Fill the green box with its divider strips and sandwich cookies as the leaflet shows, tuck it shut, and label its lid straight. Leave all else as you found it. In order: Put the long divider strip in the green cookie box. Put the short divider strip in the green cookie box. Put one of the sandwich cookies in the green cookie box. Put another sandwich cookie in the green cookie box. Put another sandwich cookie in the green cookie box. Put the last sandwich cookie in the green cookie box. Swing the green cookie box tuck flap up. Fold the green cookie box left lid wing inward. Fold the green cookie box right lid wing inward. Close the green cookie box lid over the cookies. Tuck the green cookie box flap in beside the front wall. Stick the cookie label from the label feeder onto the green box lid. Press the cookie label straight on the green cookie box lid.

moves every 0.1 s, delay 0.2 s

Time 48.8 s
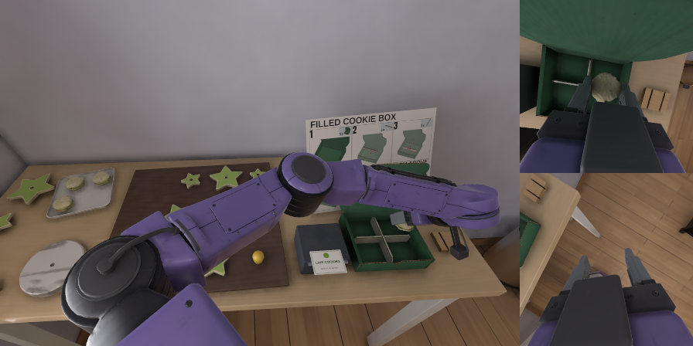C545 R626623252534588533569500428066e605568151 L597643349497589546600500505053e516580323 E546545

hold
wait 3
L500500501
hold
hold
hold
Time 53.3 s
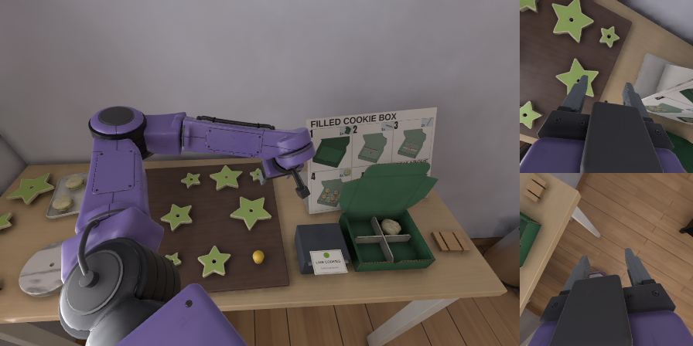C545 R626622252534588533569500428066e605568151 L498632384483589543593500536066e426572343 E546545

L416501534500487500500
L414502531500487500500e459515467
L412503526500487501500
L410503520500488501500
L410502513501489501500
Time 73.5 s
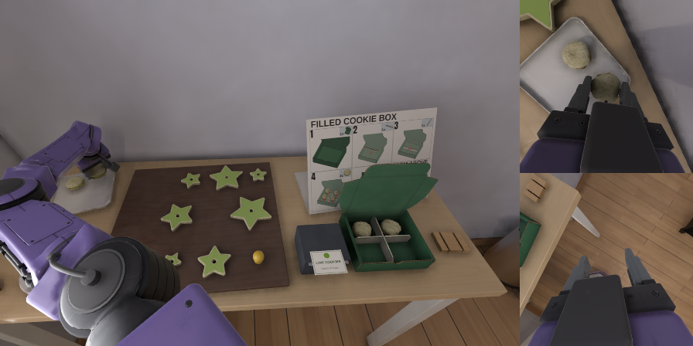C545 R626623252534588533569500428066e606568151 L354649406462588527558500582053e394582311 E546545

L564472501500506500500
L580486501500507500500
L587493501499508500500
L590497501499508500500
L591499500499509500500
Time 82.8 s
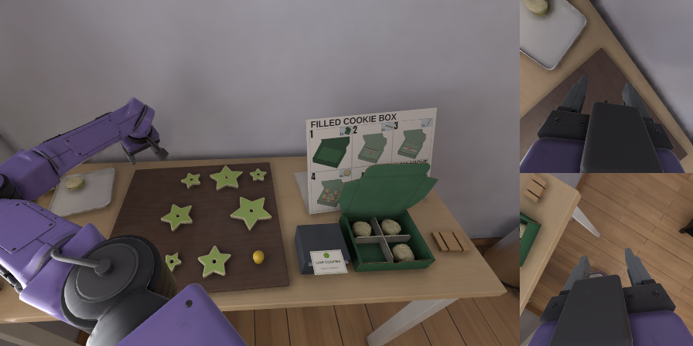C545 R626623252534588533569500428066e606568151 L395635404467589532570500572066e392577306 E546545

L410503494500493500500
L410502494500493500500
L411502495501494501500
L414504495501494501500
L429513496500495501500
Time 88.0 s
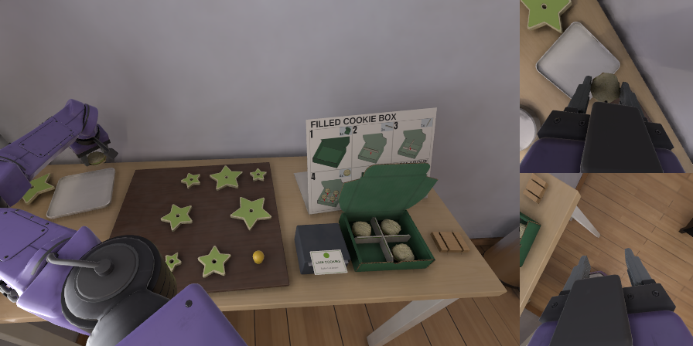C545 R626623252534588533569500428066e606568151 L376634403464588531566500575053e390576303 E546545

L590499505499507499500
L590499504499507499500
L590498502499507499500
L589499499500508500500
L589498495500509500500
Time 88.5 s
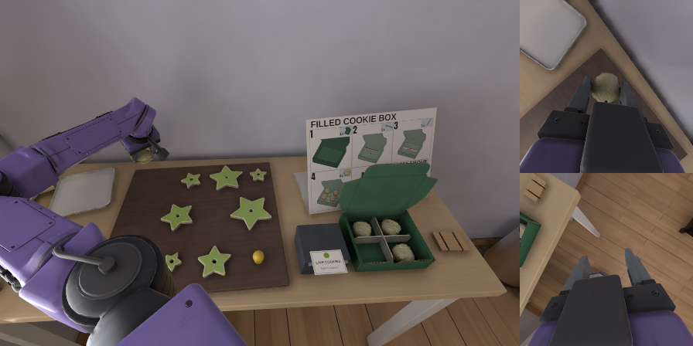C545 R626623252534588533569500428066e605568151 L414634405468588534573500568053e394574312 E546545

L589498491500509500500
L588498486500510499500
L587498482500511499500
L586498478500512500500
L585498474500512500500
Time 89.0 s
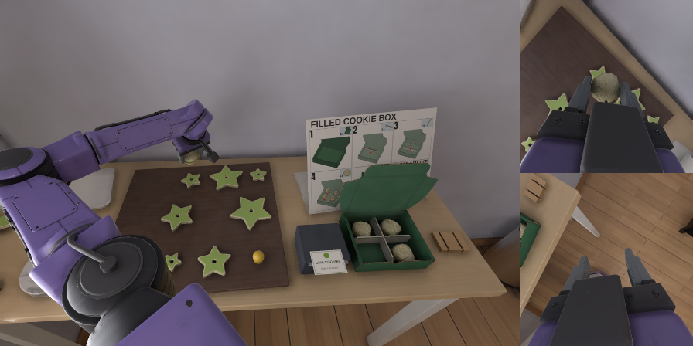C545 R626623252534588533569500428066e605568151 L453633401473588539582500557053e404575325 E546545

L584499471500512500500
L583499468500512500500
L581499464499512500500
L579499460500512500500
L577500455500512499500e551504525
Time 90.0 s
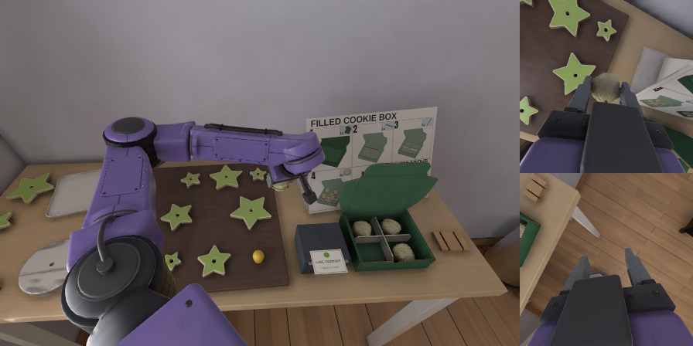C545 R626623252534588533569500428066e605568151 L521634367488588545597500525053e444579349 E546545

L564505440500509499500
L566507443500509499500e574506493
L568512448500508499500e574510486
L570516454500507500500e573513479
L567517462499505499500e566514474
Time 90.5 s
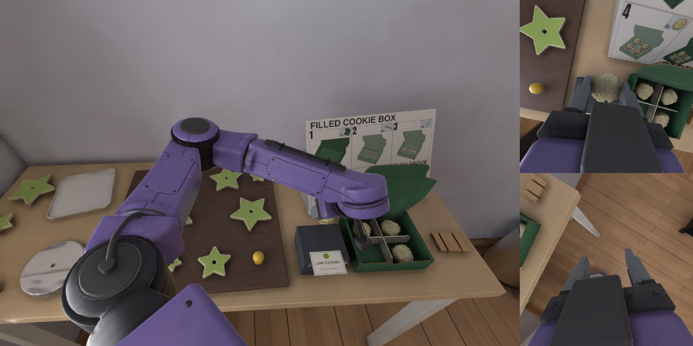C545 R626623252534588533569500428066e605569151 L547635344494588547599500513053e476580349 E546545

L561518470499505499500e558516471
L548514479
L533511486
L518506493500501499500
hold
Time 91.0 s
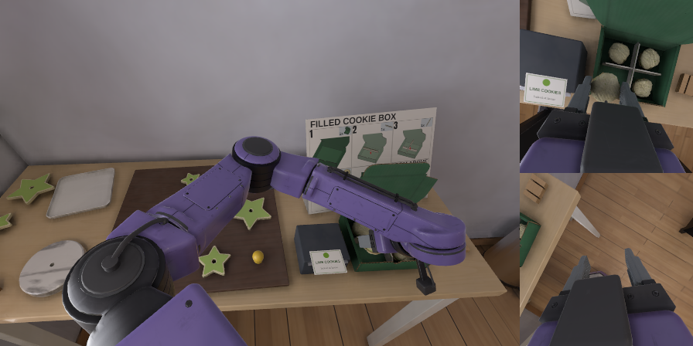C545 R626623252534588533569500428066e605568151 L574642328497588547600501506053e499585338 E546545

hold
hold
hold
hold
L500500501
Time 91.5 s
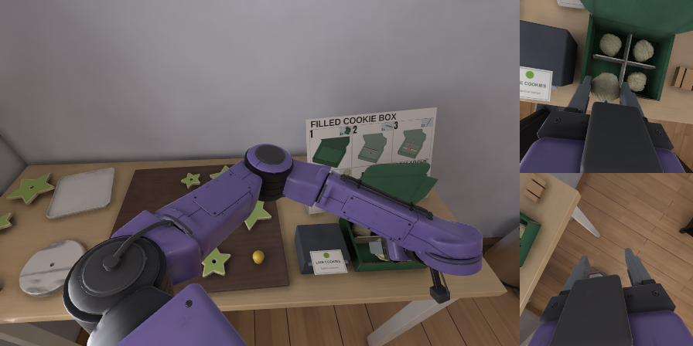C545 R626623252534588533569500428066e605568151 L576643328497588547600500505053e501585336 E546545

hold
hold
L500508505
L499517508
L499528512
L499533513
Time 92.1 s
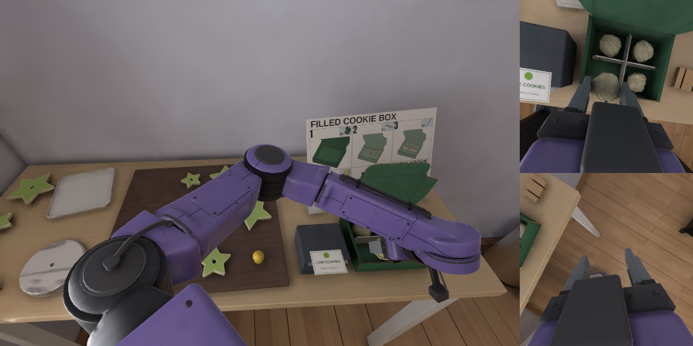C545 R626623252534588533569500428066e605568151 L576647330497588547600500505053e501587337 E546545

L499534512
L499532508
L499525504
L500518502500501500505e497514497
L500510500e498509498
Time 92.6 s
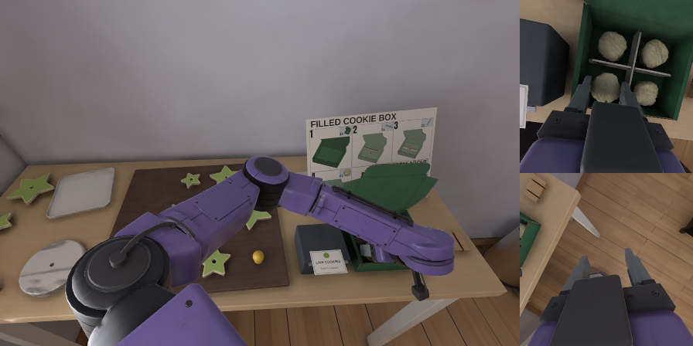C545 R626623252534588533569500428066e605568151 L575659333497588547600500506053e499594335 E546545

hold
L500501500
hold
hold
hold
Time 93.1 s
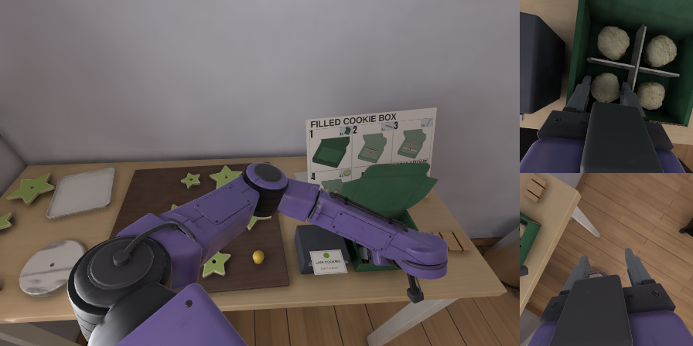C545 R626623252534588533569500428066e605568151 L575662334498588547600500505058e499596335 E546545

hold
R500497507499504504464 L500491499
R500493514499510509500 L500481497
R500487526498517516500 L500469495
R499483534497522521500 L499464493
R499480540497525524500 L497455487500499500500
R498479542497527525500 L495449481499498499472e501471505
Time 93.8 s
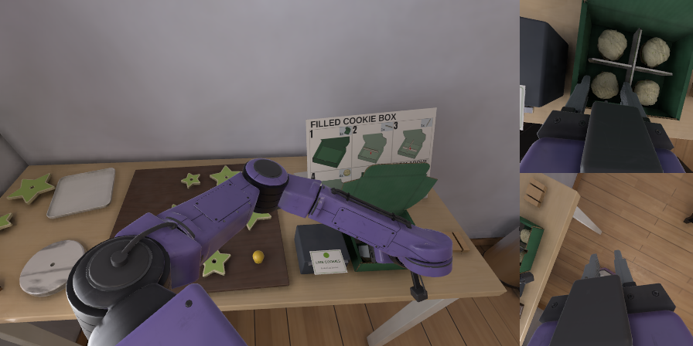C545 R626619259525593526556508417030e610560162 L575653332498588547600500505058e499591336 E546545

R497478542497527525500 L494441482494492496500e498473506
R497477542497527525500 L493437487489485493500e490478509
R497477543497527526500 L493435497483478490500
R497478544497527526500 L493436503479473488500
R497478544497527526500 L494442508477470486500
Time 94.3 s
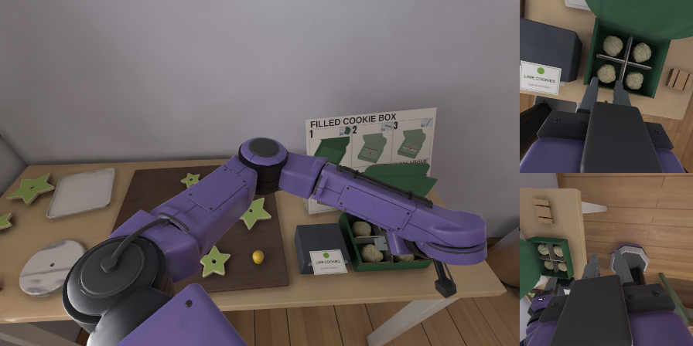C545 R625611276499599516518516403030e612548187 L573632326498592540599495515030e497580340 E546545

R498477544497527525500 L495448509476469486500
R498477544497527525500e492508551 L496456509476469485500
R498477543498526524500e491512549 L496461509476469485500
R499480537498522520500e491515542 L497466510476469485500
R499484529499517516500 L497468511477470486500
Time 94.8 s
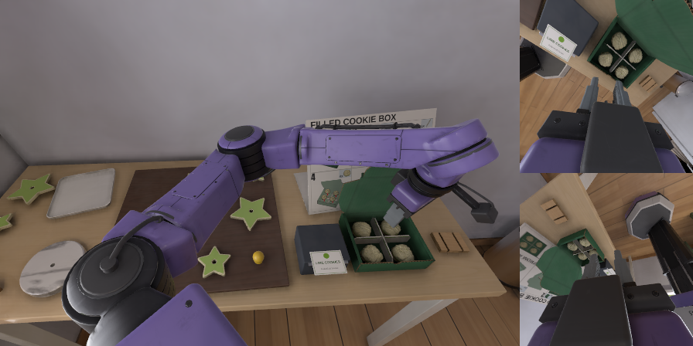C545 R625601295468593518472508404030e609549210 L571608329508599508580489559030e488581344 E546545

R500491517499510509500 L497473510480474488500e485515504
L498479507484480490500e486509504
L499487503491488494500e490503503
Le494500502
hold
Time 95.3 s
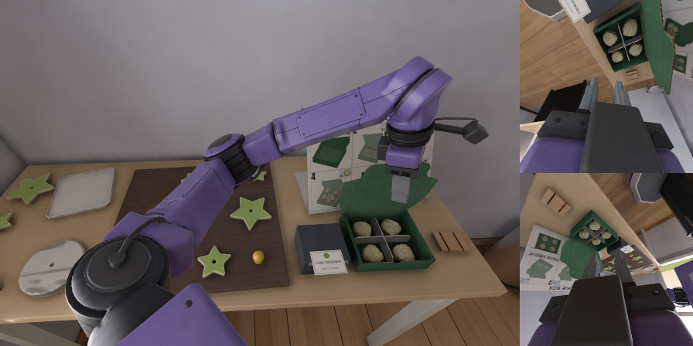C545 R624596304456587523453500412030e606552219 L570595333529594484549499587030e482586346 E546545

hold
L500500501500500500500
hold
hold
E492500
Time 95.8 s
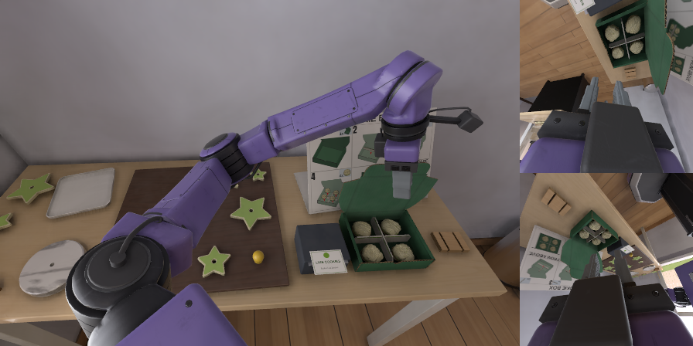C545 R624596304456587523453500412030e606552219 L570595333530594484547500588030e481586346 E546545

E468500
E435500
E401500
E380500
E376500
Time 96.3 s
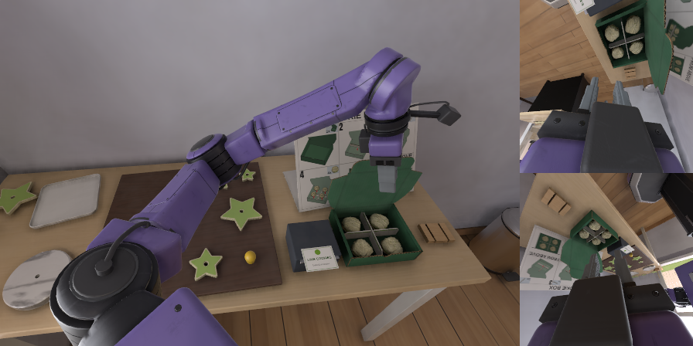C545 R613596321453587517466500406030e607552234 L555595342532594488535500594030e465586343 E538545

E392500
E424500
hold
hold
hold
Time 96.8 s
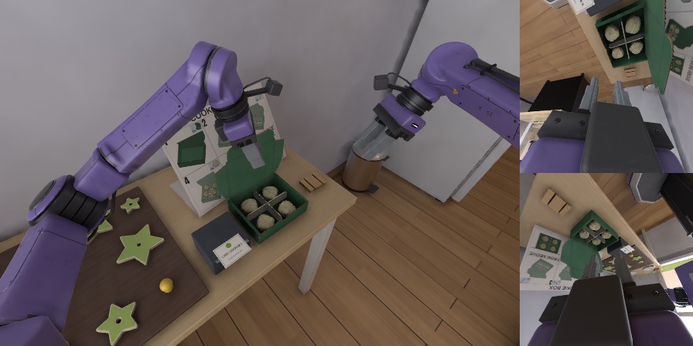C545 R547596368451587490521500402030e588552291 L487595355533594507480500598030e411586309 E506545

hold
hold
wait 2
B500500496
B500500487
B501500474
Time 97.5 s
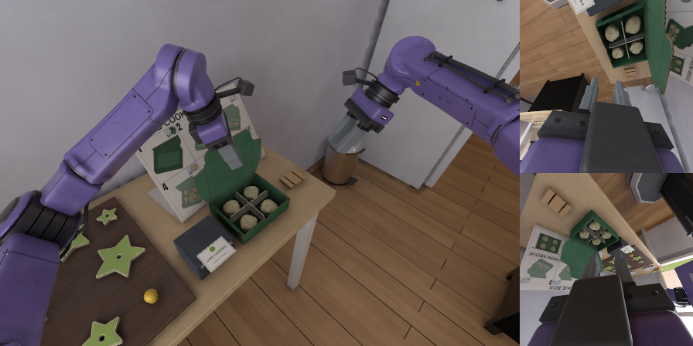C545 R545596369452587489523500403030e587552293 L485595355533594508478500598030e409586307 E505545

R502500499 L502500499 B501500461
R503500499500501501500 L503500500 B501500448
L504500500 B500500438
R503499499 B500500431
B500500424
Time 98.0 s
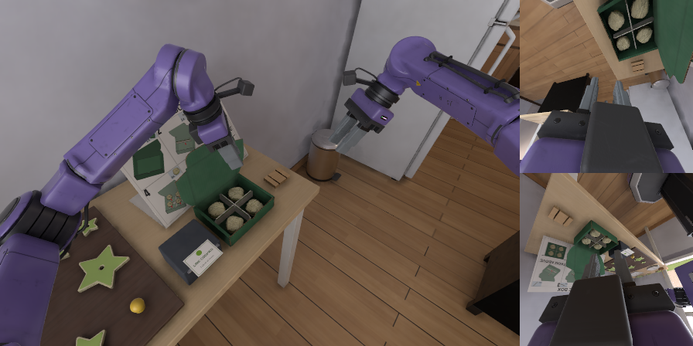C545 R545596369451587489522500402030e588551292 L485595355533594508478500598030e409586306 E505545

B501500420
R500500499 B501500416
L501500500 B501500415
B501500416
B501500421
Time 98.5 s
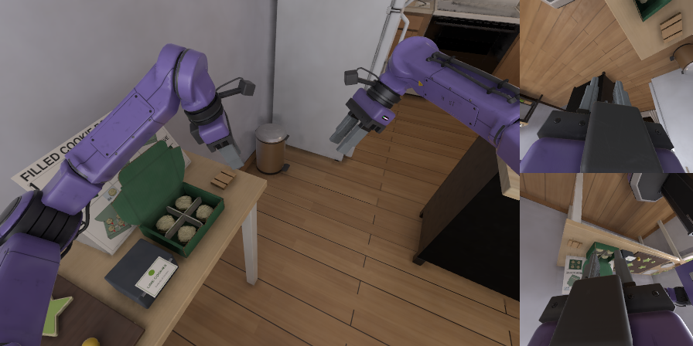C545 R545596369451587489522500402030e590551289 L485595355533594508478500598030e412586309 E505545

B501500426
B501500433
B502501443
R498500500 L498500500 B501501454
B501501465
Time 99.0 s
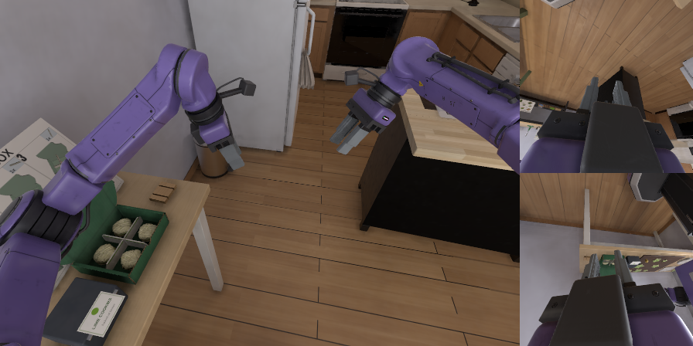C545 R545596369451586489522500402030e589551291 L485595355533594508478500598030e411586309 E505545

R497500500 B501501478
L498499499 B503501491
R496500501 L497500500 B510501498
B523501500
R498501503 B539501496
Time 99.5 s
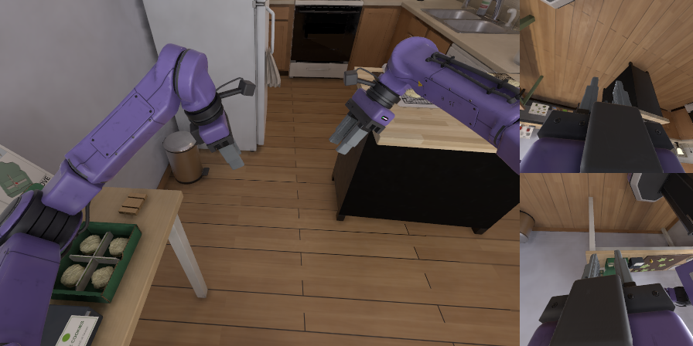C545 R545596369451586489522500402030e587552293 L485595355533594508478499598030e409586308 E505545

B551500489
B559499488
L503502504499500500500 B561499489
R501500500500499500500 B558498490
L498498497 B549498492
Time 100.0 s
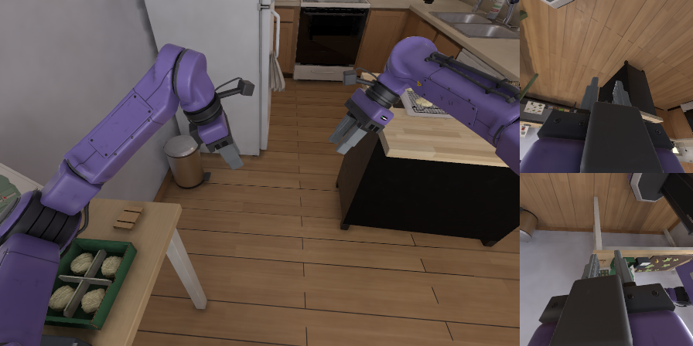C545 R544596369451587489522500402030e588551295 L485595355533594508478500597030e409586309 E505545

B537498493
B522498497
B508498499
B500498507
B499498518
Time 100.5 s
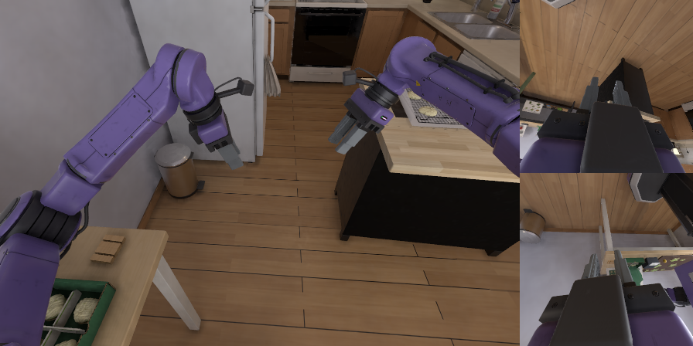C545 R544597369451587488523500403030e587552291 L485595355534594507478501597030e409586305 E505545

B500498528
R497501502 B500498537
L497502504 B500498545
R498500501 B500499552
B500499558
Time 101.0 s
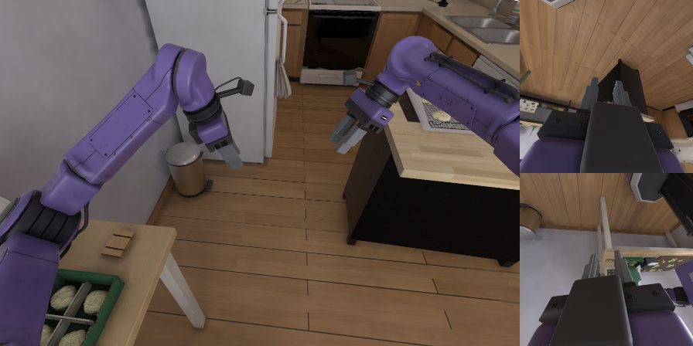C545 R544596369451587488523500403030e587552292 L485595355533594507478500597030e409586306 E505545

B499499565
B499499571
B500499576
R499500500 L499500500 B501499580
B500499585
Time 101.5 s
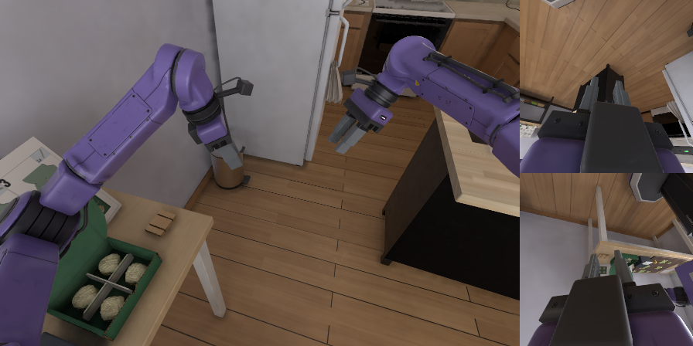C545 R544596369451587489523500403030e584552295 L484595355533594508478500597030e406586304 E505545

L499500499 B500499588
B500499590
R499499499 B501499591
B500499591
B500498590
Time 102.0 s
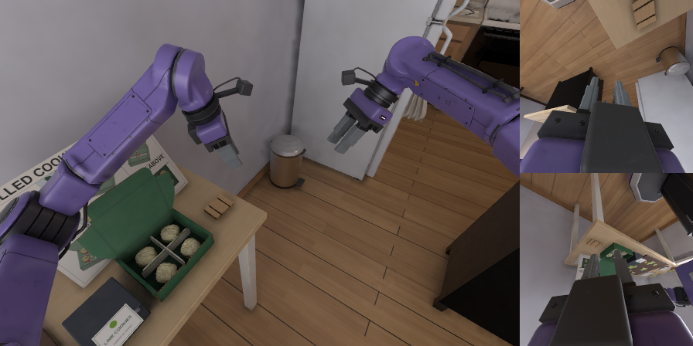C545 R544596369451587489523500403030e584552296 L484595355533594507478500597030e406586304 E505545

B500498589
B501498586
B501498582
B501498578
B501498574
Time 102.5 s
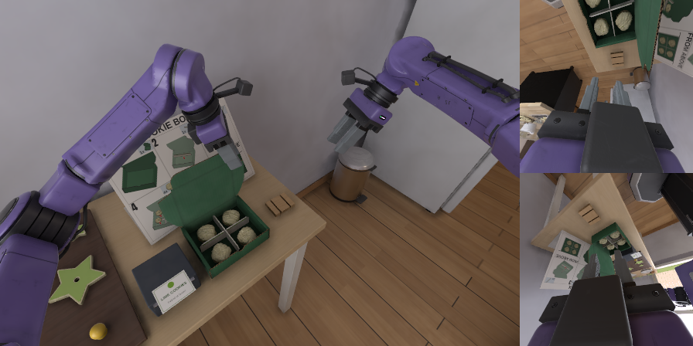C545 R544596369451587489523500403030e587552293 L484595355534594507478500597030e409586307 E505545

B501498568
R501499499 B500498561
B500498553
L501499499 B501498545
R502500499 B502498536
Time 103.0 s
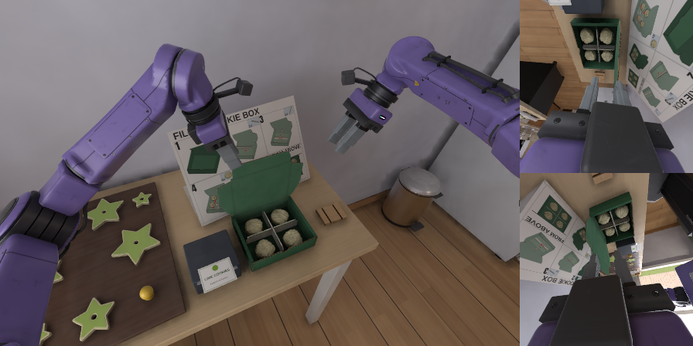C545 R544596369451587488523500403030e587552293 L484595355534594507478500597030e409586306 E505545

L503500500 B501498529
B501498521
B501498512
R501499499 L501499499
hold
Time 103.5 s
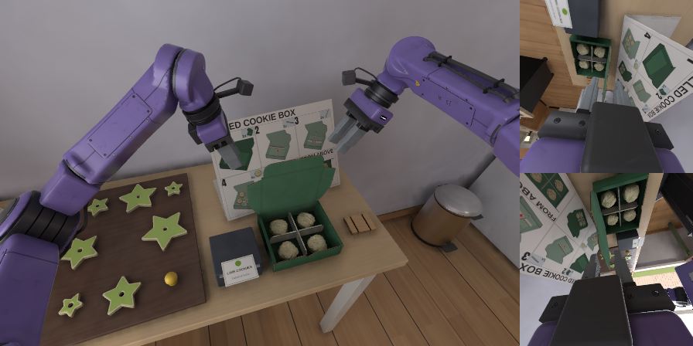C545 R544596369451587489523500403030e587552293 L485595355534594507478500597030e409586307 E505545

hold
R501500500
hold
L499500500
hold
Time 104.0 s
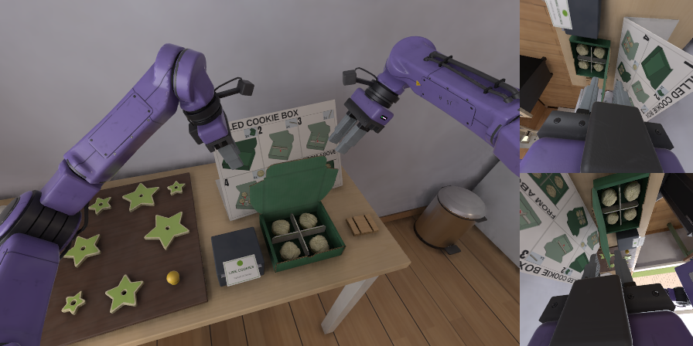C545 R544596369451587489523500403030e587552293 L485595355533594507478500597030e409586307 E505545

hold
hold
R495502501500499500500 L501509501 B500500500
R490504503 L503520502500499500500
R486507504500498500500 L505537504500498500500
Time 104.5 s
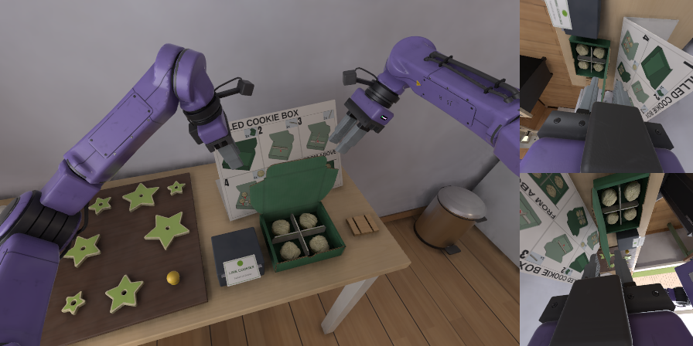C545 R544596369451587488523500403030e587552293 L485596355533594508478500597030e409586307 E505545

R484508504500498500500 L508548505500497500500
R485513502 L511555506
R486518500 L515555505500498500500e509532494
R488521497 L516551504e511530494
R488521497 L516546503
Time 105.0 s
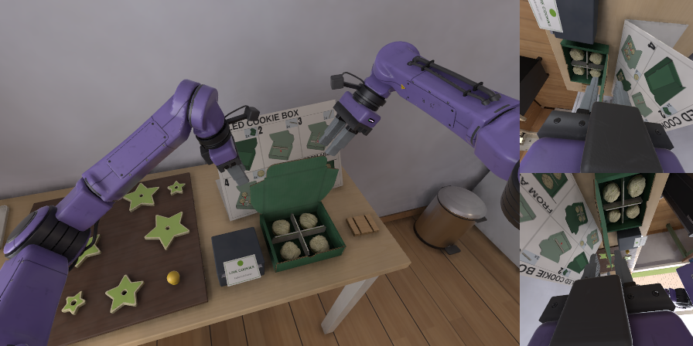C545 R537602370452587487526500403030e583554295 L489617357533594508475500597030e410597304 E505545

R489520497 L513538503
R490517497 L510530503
R494511498 L506518502
R497505499
hold
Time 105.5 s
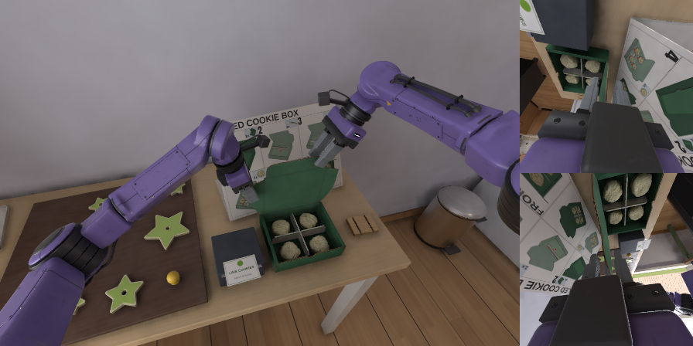C545 R533609369452587487526500403030e583555295 L494631359533594509474500597030e414605303 E505545

R500500499500500500497 L500500499500500500497
hold
R500500500500500500497 L500500500500500500497
L500500500500500500497
R500499500500500500497 L500499500500500500497
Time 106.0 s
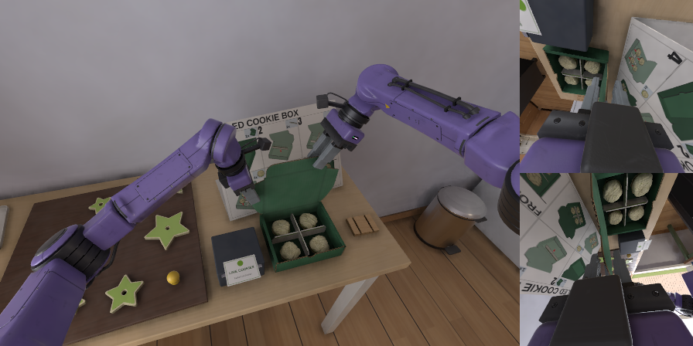C545 R533609369452587487525500403024e583555296 L494631359533594509474500597024e414605303 E505545

L500499500500500500497
R500499500500500500497 L500499500500500500497
L500500500500500500497
R500500500500500500497 L500500499500500500497
L500500499500500500497
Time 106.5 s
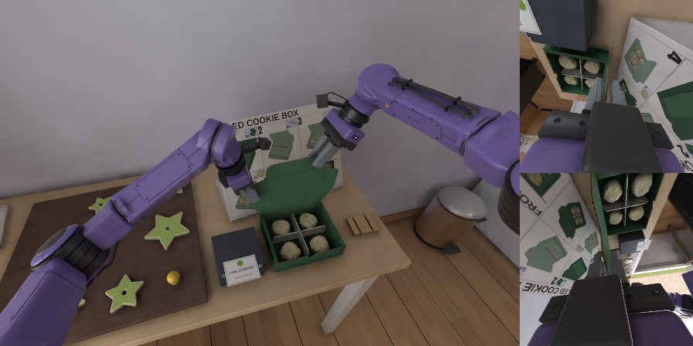C545 R533609369452587487525500403018e583555296 L494631359533594509474500597018e415605303 E505545

R500500500500500500497 L500500499500500500497
L500500500500500500497
R500500500500500500497 L500500500500500500497
L500500500500500500497
R500500499500500500497
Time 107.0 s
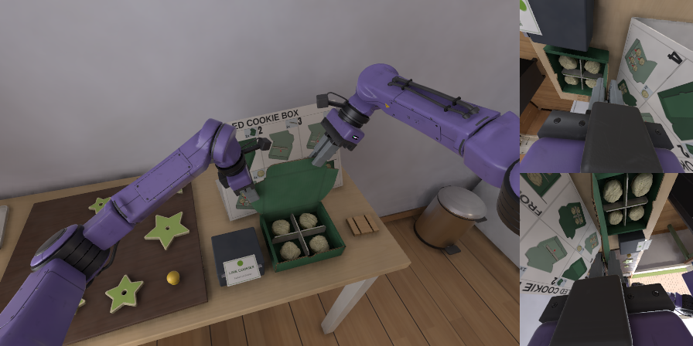C545 R533609369452587487525500403007e583556296 L494631359533594509474500597011e414605303 E505545

L500500500500500500497
hold
hold
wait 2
R500501499503500501500
R500501498508500502500
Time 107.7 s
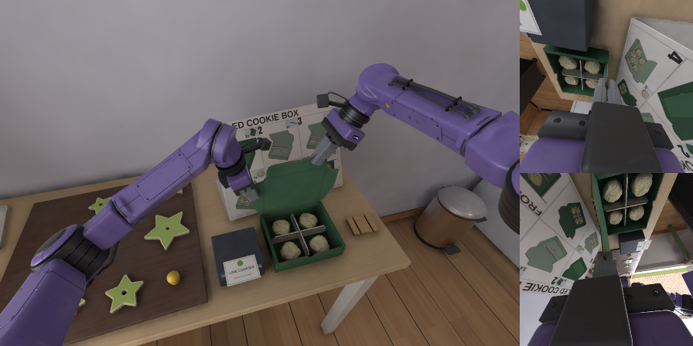C545 R533609369452587487525500403002e583555296 L494631359533594509474500597006e414605303 E505545

R500501497514500504500
R501502496518500505500e537493480
R501502495521499506500e541497476
R501502495522499506500e541501474
R501503495523499506500
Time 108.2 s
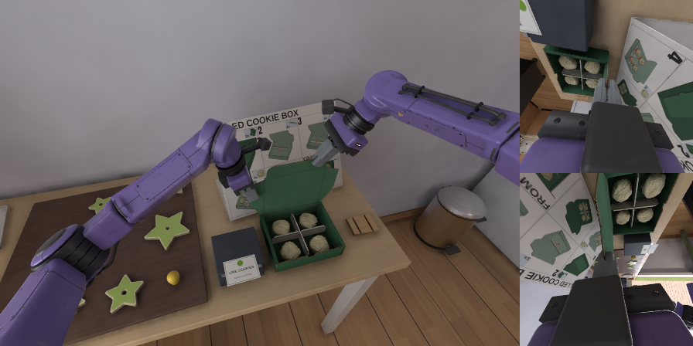C545 R534609368447584507525524406002e595552289 L494631359533594509474500597007e414605303 E505545

R501503496524500507500
R501504496524500507500
R501504496524499507500
R501504496524499507500
R500505496524499507500
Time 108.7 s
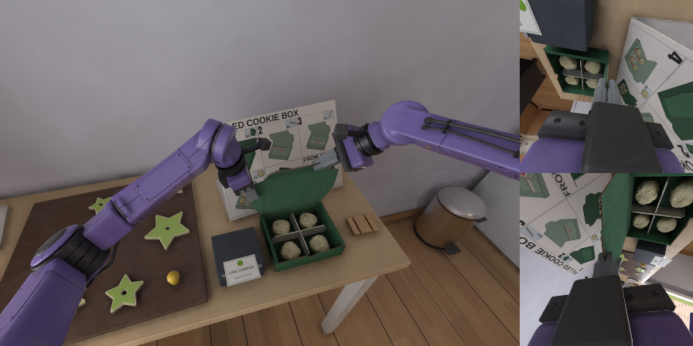C545 R534610366439571536521557421002e610554278 L494631359533594509474500597007e414605303 E505545

R500505496523500507500
R500505497523500507500
R500505497523500507500
R500506497524499507500
R500506498523499507500
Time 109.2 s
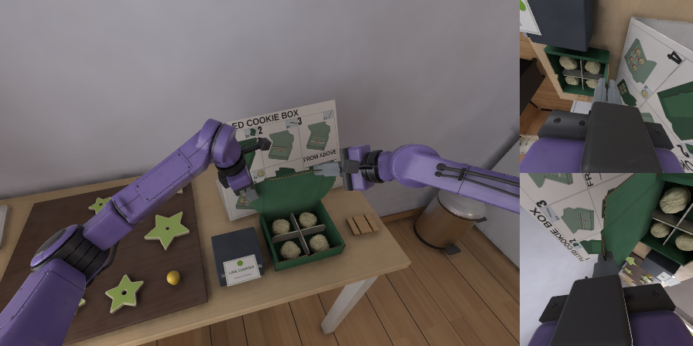C545 R535611364434551556515581444002e619561269 L494631359533594509474500597007e414605303 E505545

R499506498523499506500
R499505498520500505500
R498505499518500505500
R498504499515500504500
R498505499515499504500
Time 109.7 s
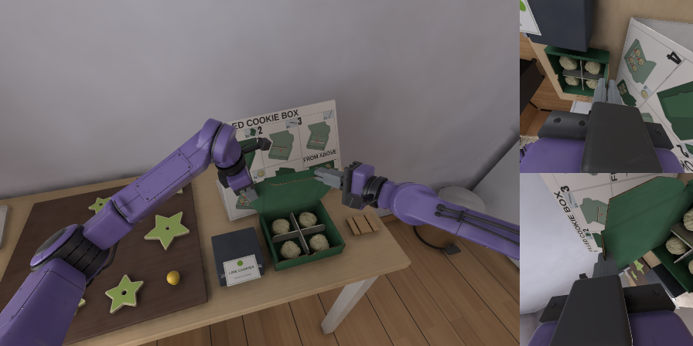C545 R535613363430522568506597476002e624581262 L494631359532594509474500597007e414605303 E505545

R498505499515499504500e488566481
R498505500515499505500e481569480
R498505500517500505500
R499506501520500506500e461574477
R499507500522500506500e461562481
